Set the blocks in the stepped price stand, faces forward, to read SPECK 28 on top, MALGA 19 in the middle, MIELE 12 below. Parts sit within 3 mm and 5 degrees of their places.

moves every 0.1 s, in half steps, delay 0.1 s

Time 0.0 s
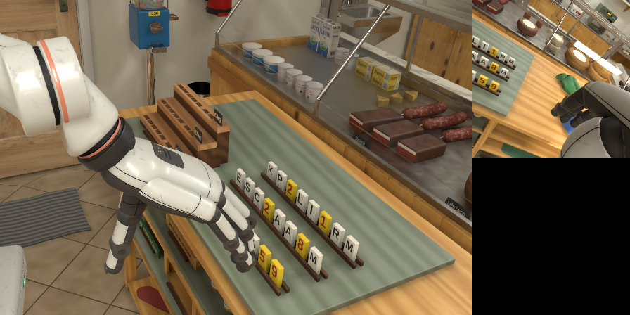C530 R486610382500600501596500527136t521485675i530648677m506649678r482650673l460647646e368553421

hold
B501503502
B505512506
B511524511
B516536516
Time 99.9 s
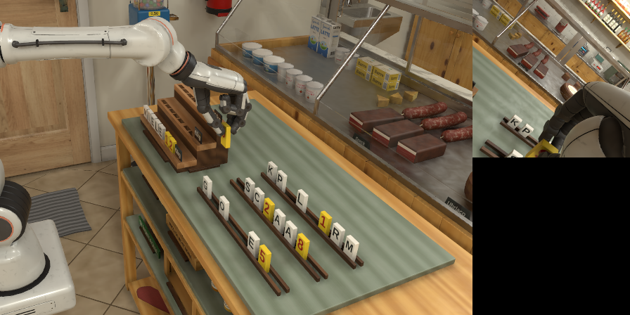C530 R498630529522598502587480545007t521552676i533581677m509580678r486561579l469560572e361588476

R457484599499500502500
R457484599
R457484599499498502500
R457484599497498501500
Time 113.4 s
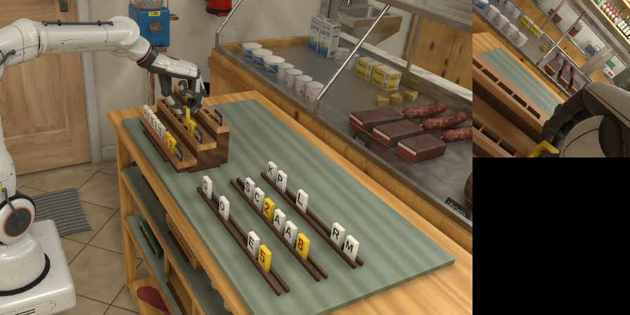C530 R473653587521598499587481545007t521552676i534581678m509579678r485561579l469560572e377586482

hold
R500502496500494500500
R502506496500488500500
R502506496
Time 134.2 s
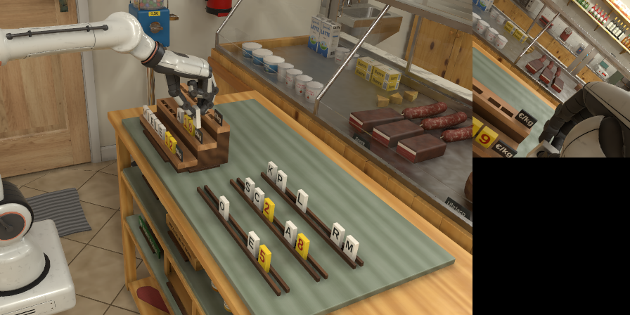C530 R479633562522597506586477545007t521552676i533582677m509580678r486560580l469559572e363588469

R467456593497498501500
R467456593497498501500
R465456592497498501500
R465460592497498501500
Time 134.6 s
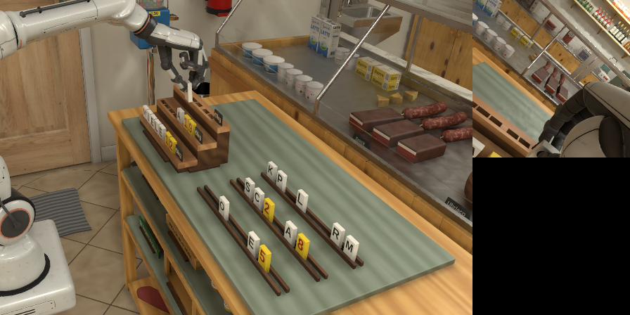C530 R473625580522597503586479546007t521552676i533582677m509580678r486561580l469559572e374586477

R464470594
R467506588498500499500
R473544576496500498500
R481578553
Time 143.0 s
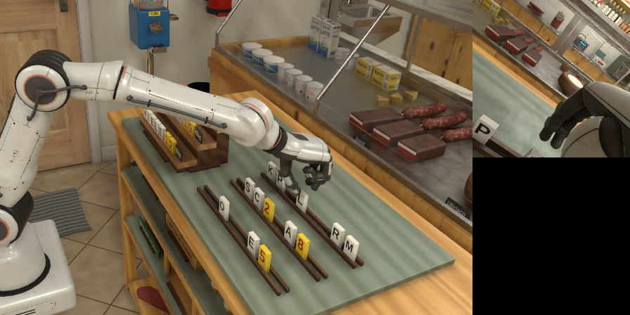C530 R554667515521597511587476544024t522544676i534589678m509589678r486557594l470555584e413594484

hold
hold
hold
R498508499
R498518499
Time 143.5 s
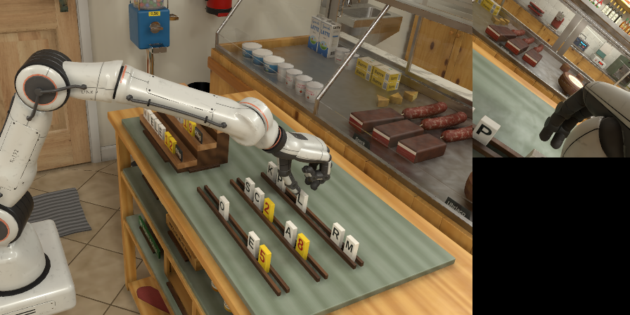C530 R554668516521597511587476544024t522544676i534589678m509589678r486557594l470555584e413594484

R498526499
R498524499t500502500i500496499m500497500
R498520499t500504500i500494499m500495500
R498512499t500504500i500494500m500495500
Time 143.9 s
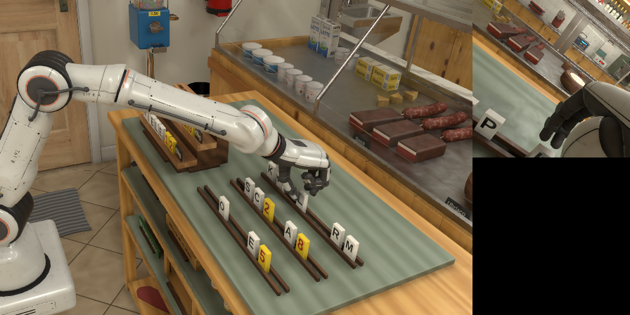C530 R554673516521597511587476544019t522546676i534586678m509586678r486557594l470555584e414594484

R498506499t500504500i500496500m500495500
R498500499t500504500i500496500m500495500
Ri500495500m500495500
Rt499499500i500495500m500495500
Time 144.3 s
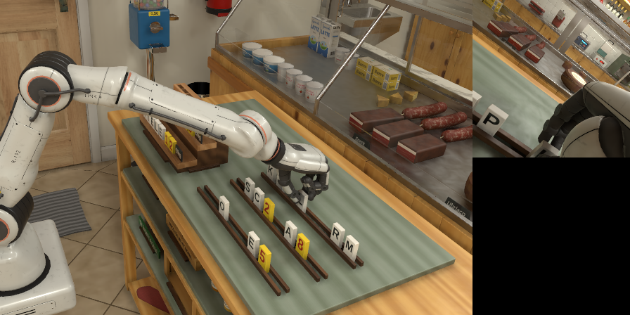C530 R554674516521597511587476544011t522549677i534581678m509581678r486557594l470555584e414594484

Rt500504499i499499499m500498499
Rt501512496i499497498m500497497r500500497l500501497
Rt502520494i498495497m499494496r500500496l501501496
R498494499i499493497m499493496r500500496
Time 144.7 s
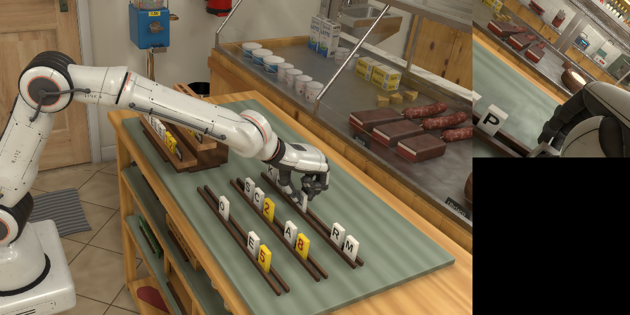C530 R554674516521597511587476544008t522551676i533580678m509580677r486557591l470556582e414594484

R498478499i498492497m499492496r500500496l501501496
R497454501r500500496
R493426506r500501496l501501497
R484408515r500501496l500501497
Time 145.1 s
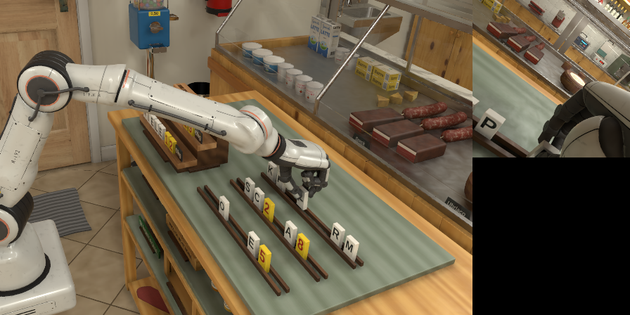C530 R554668516521597511587476544007t522551676i533580677m508579677r486557587l470557578e412593484

R468406529500498500500
R453414542m500493497r500501496l500501497
R441430558
R433450568r499501497l500501497
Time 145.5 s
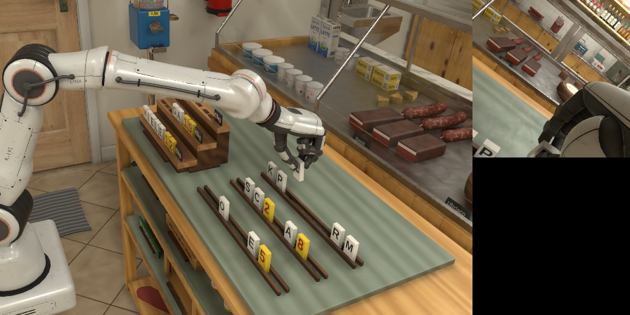C530 R546649523522597511586476544007t522551676i533580677m509579677r486558582l470558574e402590485

R426462576497500501500
R425466575496500500500t501517494r499502498
R425468575
R424468577497498501500
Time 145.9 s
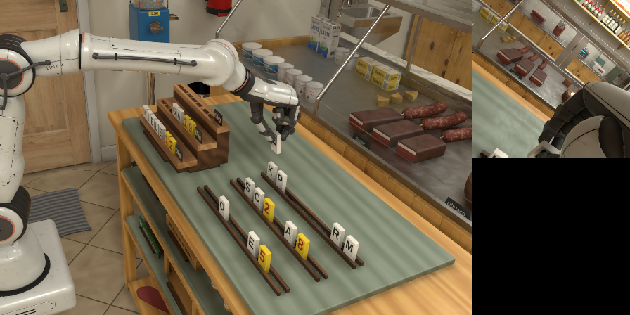C530 R529640542522597509586476544007t522552676i533580677m509580677r485560580l469559572e390587486

R424468577
R427470574497500501500
R425470575497500501500
R425470575496498503500
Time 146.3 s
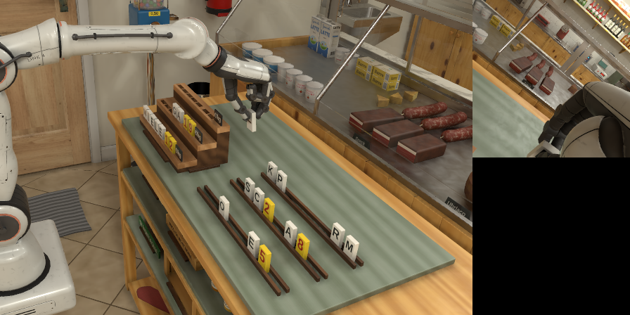C530 R513634558523597506586477545007t522552676i533580677m509580677r485560579l469559572e382586485

R424468577
R426470576497498501500
R427470574497498501500
R425470575
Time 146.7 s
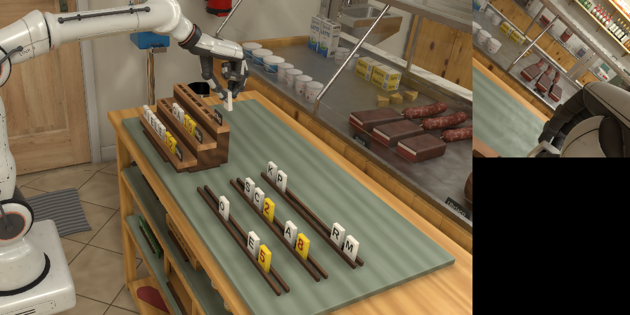C530 R499628573522597504586478546007t522552676i533580677m509580677r485560579l469559572e380586485

R427470574499500502500
R426470576496500503500
R426470576496498503500
R427472574497498501500
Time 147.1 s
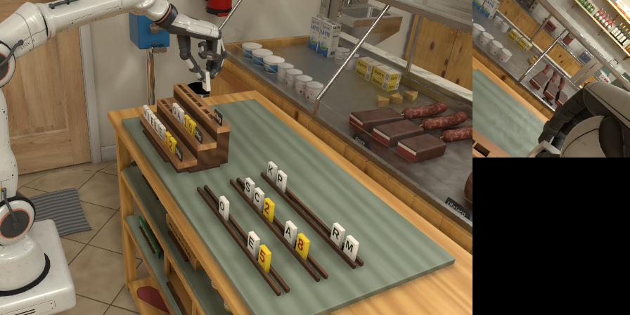C530 R480621592522598502586480547007t522552676i533580677m509580677r485560579l469559572e382587489

R426476573497498501500
R426488573
R434522568497498501500
R444558558
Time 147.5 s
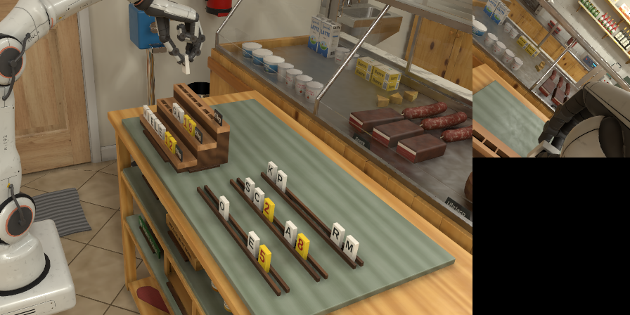C530 R467618607522598501586480547007t522552676i533580677m509580677r485560579l469559572e384588497

R462586537
R477596520501500503500
R489600508
R493598506
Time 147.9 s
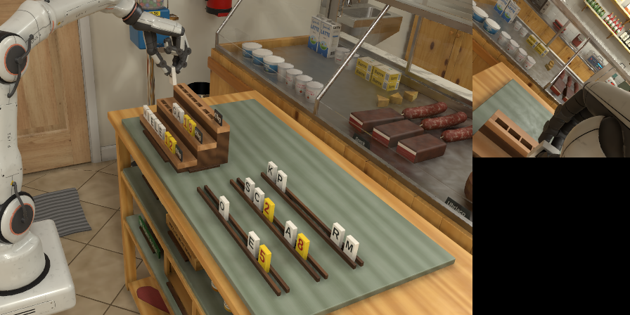C530 R459637615522598499586481547007t522552676i533580677m509580677r485560579l469559572e383588498

R496578500
R499552497
R500524496
hold
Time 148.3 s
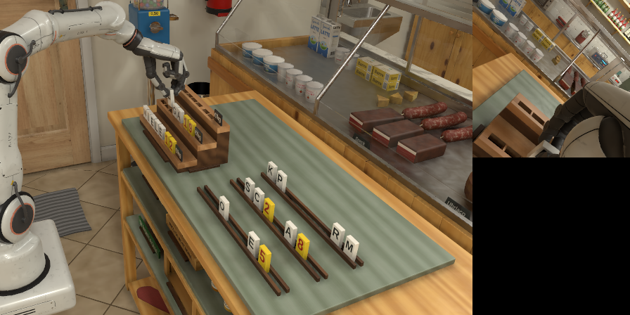C530 R459653615521598499586482547007t522552676i533580677m509580677r485560579l469559572e383588499

hold
R501498498
hold
R501500498
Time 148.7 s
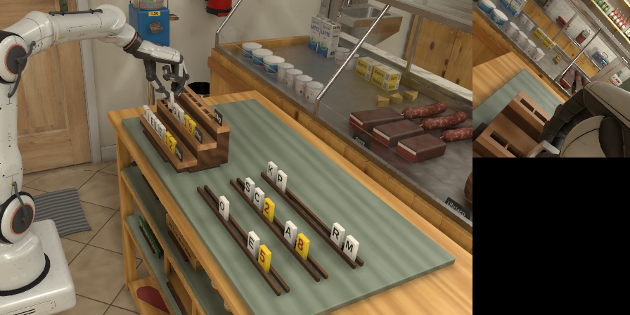C530 R459653615521598500586482547007t522552676i533580677m509580677r485560579l469559572e383588499

R503502495501500503500
R503506495
R502506496
R499506497t500516495m500493498r500501500
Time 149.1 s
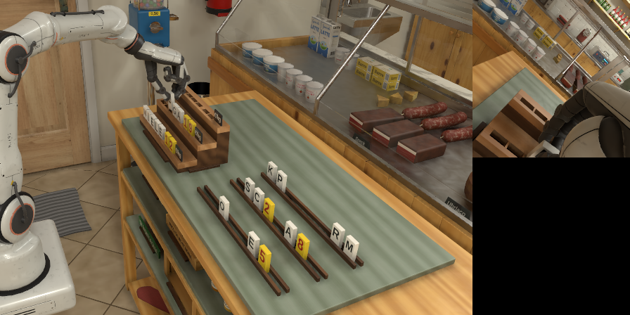C530 R459654615520598500586483547007t522552676i533580677m509580677r485560579l469559572e384588499

R499506497
R498504499
R498502499502500501500
R500506496506500505500
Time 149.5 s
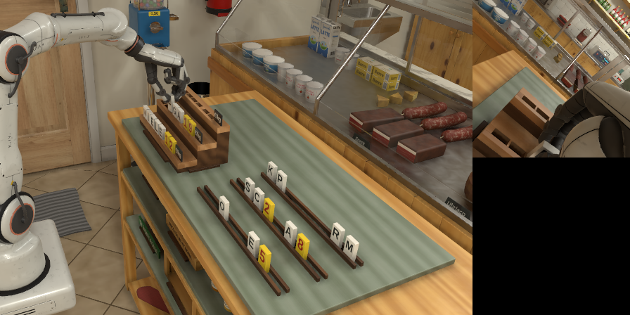C530 R459655615520598500586482547007t521552676i533580677m509580678r486561580l469559572e383588499

R505510489515500510500
R506510487516500508500
R504508491509500504500
hold
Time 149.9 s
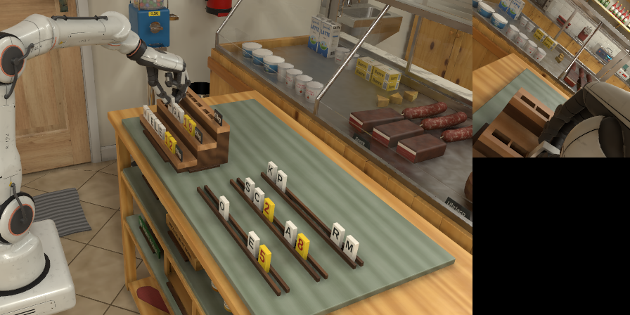C530 R459657614515598509587482546007t520552676i533580677m509580678r486561580l469559572e383587495

hold
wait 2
R500498496
R503498495
R503498495t502517495i500493498m499492496
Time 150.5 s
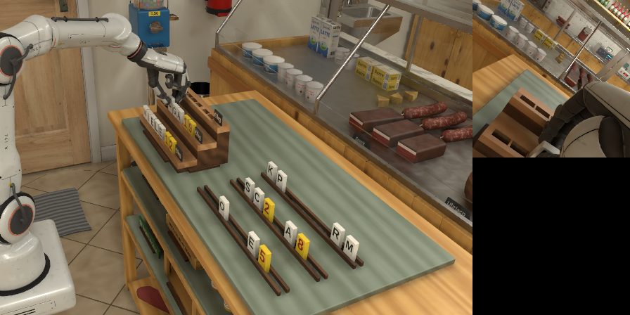C530 R460657614515598509587482546007t521552676i533580677m509580678r486561580l469559572e383587494

hold
hold
hold
R499506497
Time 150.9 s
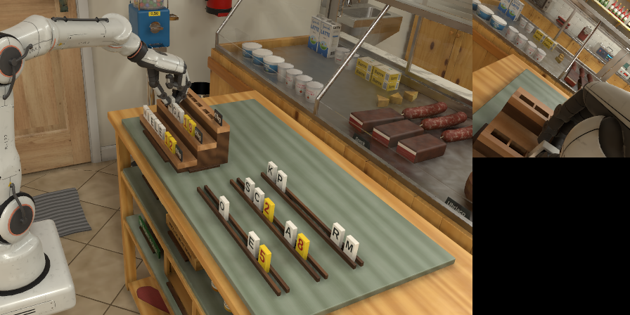C530 R460657614515598509587482546007t521552676i534580678m509580678r486561580l469559572e383587494

R497512496503502499500
R497512496
R499508497t502512496i499494498m499494497
Rt500504499i499498499m500498499
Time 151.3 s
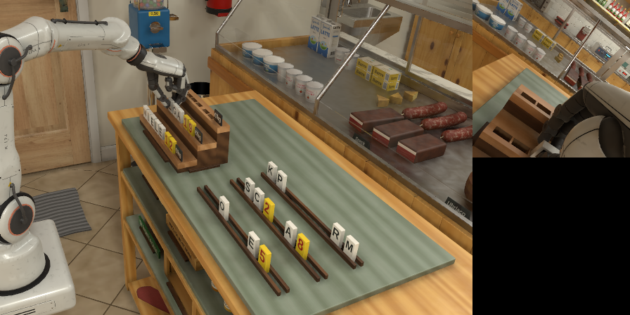C530 R459660614515598510588482545007t521552676i534580678m509580678r486561580l469559572e382587494

R499500497t500499500i500501500m500501500
Rt500499500i500501500m500501500
Rt500498500i500502500m500502500
Rt500498500i500502500m500502500
Rt500496500i500504500m500504500
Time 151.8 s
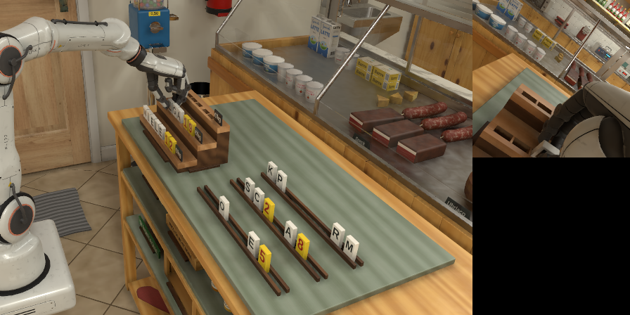C530 R459660614515598510588482545012t521549676i534583678m509583678r486561580l469559572e382587494

Rt500498500m500504500r500499501l500499501
Rm500504500r500497504l501498505
hold
Rm500504501r500499503l501500502
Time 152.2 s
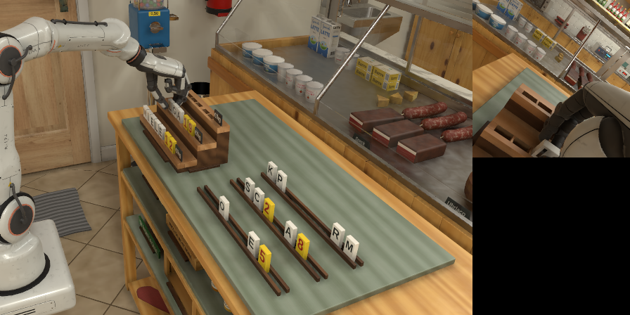C530 R459660614515598510588482545017t521547676i534586678m509585677r486558583l469557576e382587494

R499498497m500504501r500501501l500500501
R499492497t500497500i500502500m500507501r500500502l500499502
R500474496i500503500m500507501r500501504l501498504
R504454491m500506500r500501505l501499506
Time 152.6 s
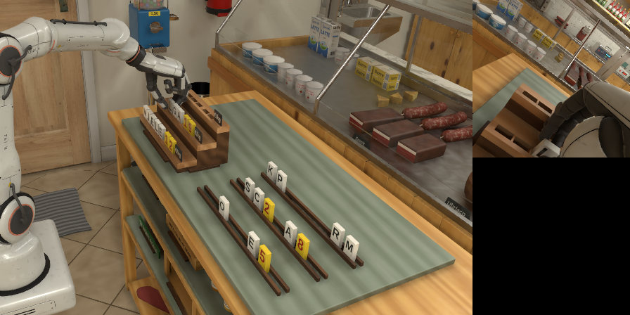C530 R459659613516598510588482545021t521546676i534587678m509588678r486558585l469557578e382587493

R516438470m500502500r500501505
R529436443500502500500m500498500r500500503
R540452420m500497500r500499502l501500502
R548476408501500498500r500499502
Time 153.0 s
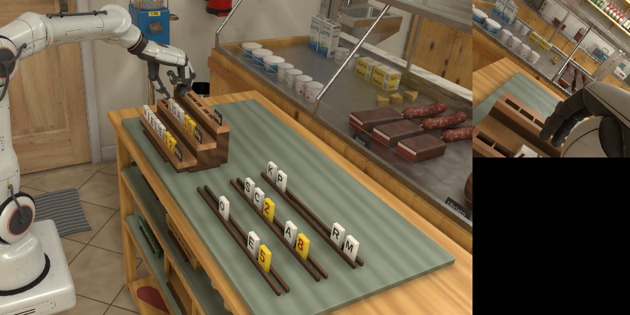C530 R463647605516598510588481544024t521544676i534589678m509591678r486559591l469556583e379586486

R553490403
R554496400r500499502
R552498401499500497500
R552500399
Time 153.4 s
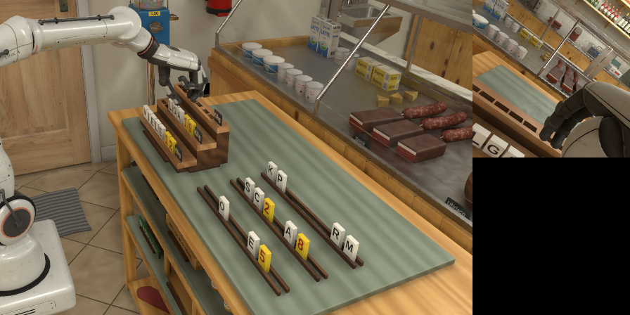C530 R476645581517598511587480545024t521544676i534589678m509589678r486558594l470556584e372586476

R553500403499502497500
R554502404
R555504402
R555506402499500497500
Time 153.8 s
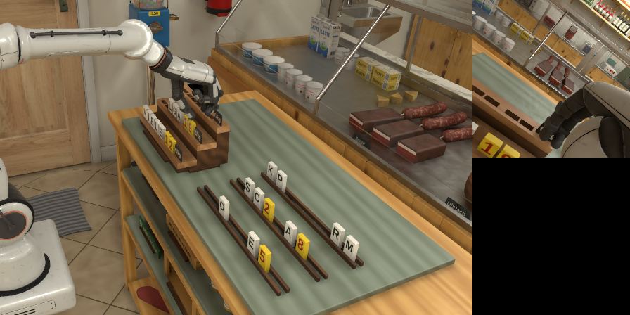C530 R486645563518598511587479544024t521544676i534589678m509589678r486557594l470556584e366587474

R556508405
R557512408499502497500
R561516409
R563520408
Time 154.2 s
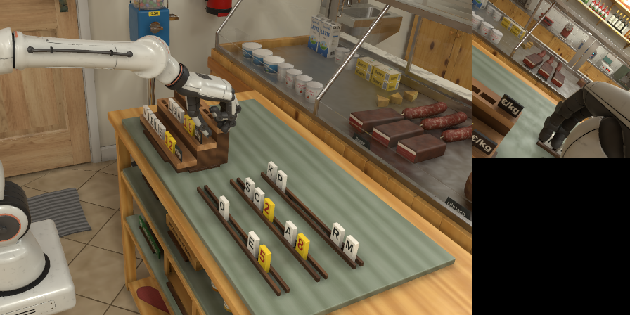C530 R500648540519597512587478544024t521544676i534589678m509589678r486557594l470556584e366587477

R563522410499500497500
R563526410
R563526413
R563526415497502496500
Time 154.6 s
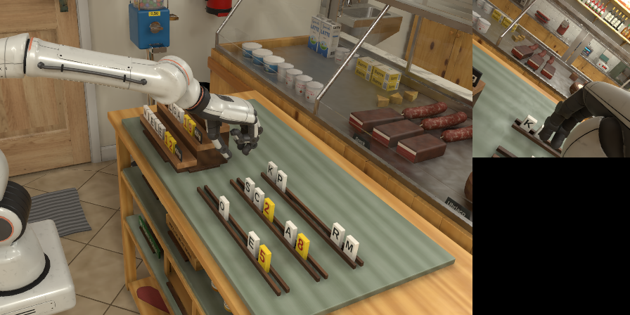C530 R514653520519597512587477545024t521544676i534589678m509589678r486557594l470556584e374586481

R563524415
R563526413
R563526413499500497500
R563526415
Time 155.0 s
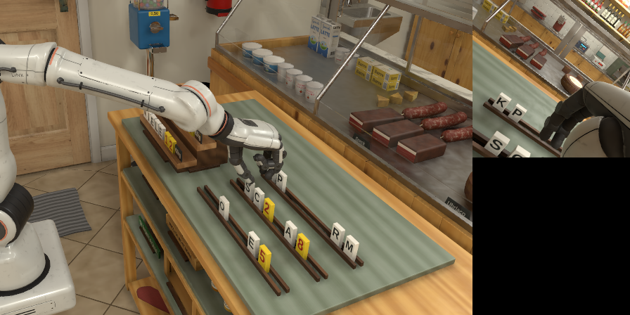C530 R527658504521597511586477544024t521544676i534589678m509589678r486557594l470556584e388587481

R562526416
R557526421
R546526436
R530522455
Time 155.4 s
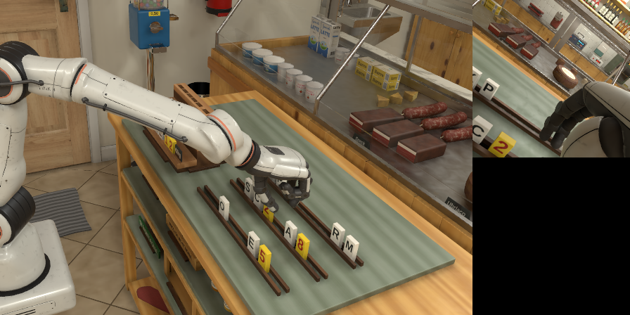C530 R541665485521597511586476545024t521544676i534589678m509589678r486557594l470556584e402590477

R516512476
hold
R497498501
hold
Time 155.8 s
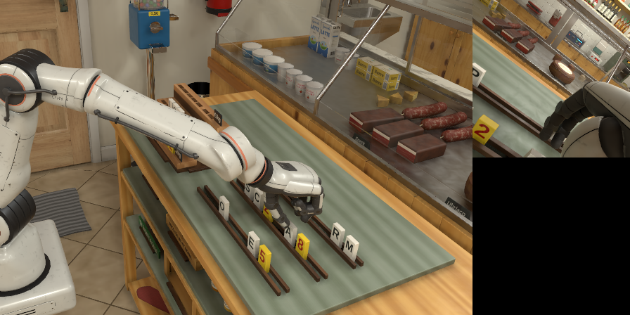C530 R543667482521597511586476545024t521544676i534589678m509589678r486557594l470556584e405591476

hold
hold
R496498503
R496498505
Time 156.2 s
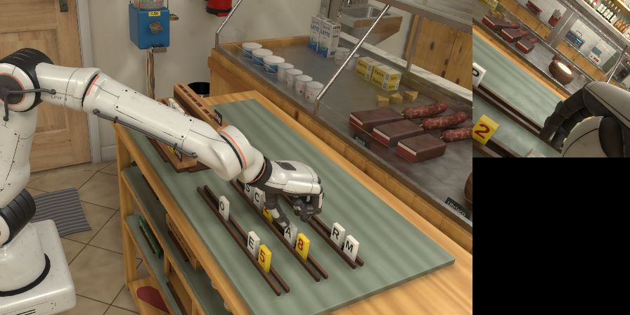C530 R543667482522597511586476544024t521544676i534589678m509589678r486557594l470556584e404591476

hold
hold
hold
R499508502
R499520502
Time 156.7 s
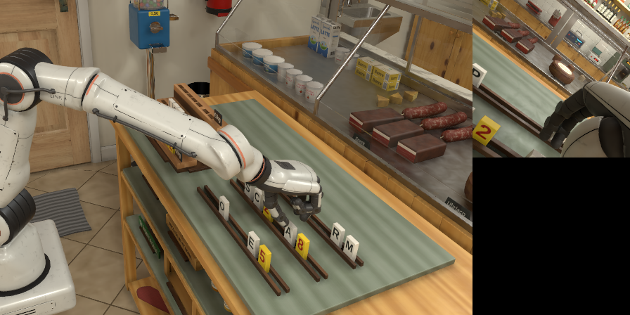C530 R543668482521597511586476544024t521544676i534589678m509589678r486557594l470556584e404591476

R500528500
R500526500t500502500i499497500m500497500
R498520499502502501500t500504500i499495500m500495500
R498514499i500495500m500495500
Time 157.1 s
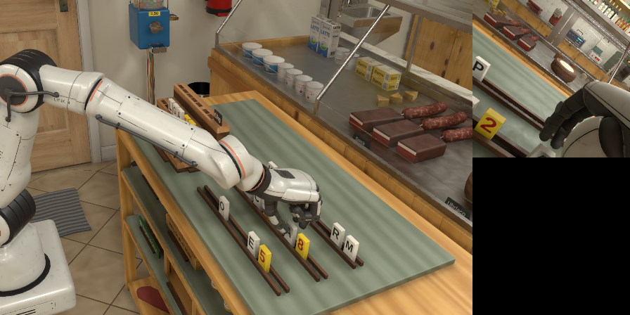C530 R543674482521597511587476544017t521547676i533585678m509586678r486557594l470556584e406591476

R498506499t500504500i500495500m500495500
Rt500504500i500495500m500495500
R497498501t500504500i500495500m500495500
Rt500499500i500494500m500495500
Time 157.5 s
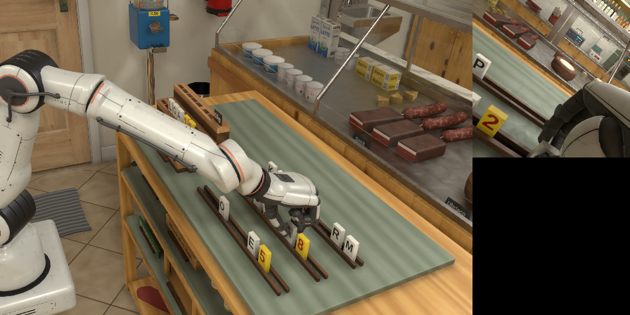C530 R543674482521597511587476544010t521549677i534581678m509581678r486557594l470556584e406591476

Rt501504499i500498499m500498499
Rt502512496i499496498m500496497r500500496l500500497
Rt502520494i498494497m500494496l501500496
R498494499t502519494r500500496
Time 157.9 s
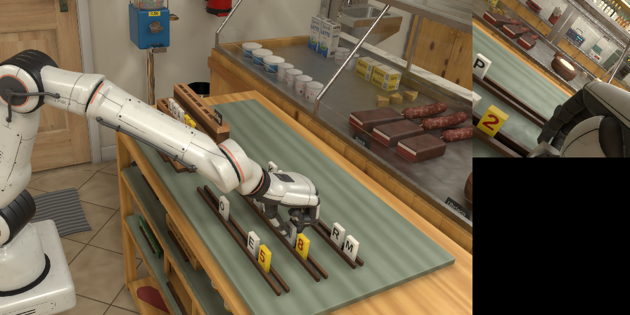C530 R543674482521597511587476544007t521551676i534580678m509580678r486557591l470556582e406591476

R498478499i498491497m499492497r500500496l501501496
R496456503m499492496r500500496
R487434518r500501496l500501497
R476424537r499501496l500501497
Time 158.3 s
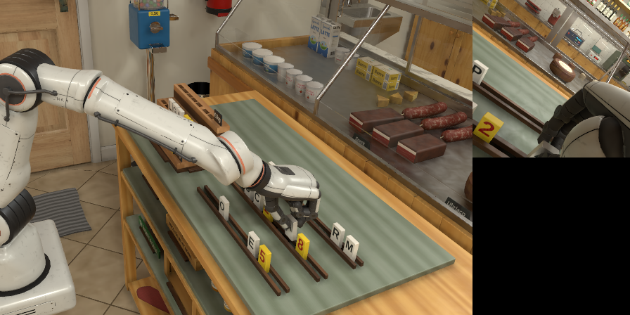C530 R542666484521597511587476544007t521551676i533579678m509579677r486557586l470557578e403590477

R461428559
R451442576t502518494r499501496l500501497
R445458584
R444466586m499493497r500501497l500501497
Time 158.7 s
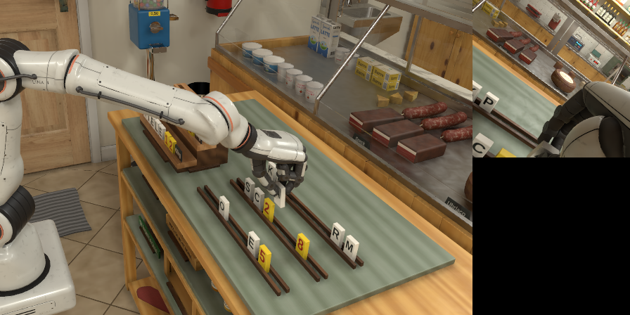C530 R531653502522597511587476543007t521551676i533579678m509579677r486559581l469558574e390587481

R441468587498498499500r500502498l500501498
R443468588
R442468590497498501500
R443468588
